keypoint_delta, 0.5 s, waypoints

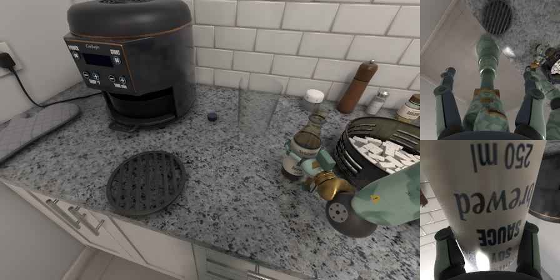R 202 285 307, -13 0 99, -99 0 -13, 38, tips 0 -28 97, 0 20 97. L -131 -76 157, 0 100 0, 88 0 48, 83, tips 0 50 96, 0 -49 97. Camera 1282, 0 67 74, 100 0 0

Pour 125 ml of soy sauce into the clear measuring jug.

R500500500463500495537500505t500531487i500458467 L500500500500500500500500500
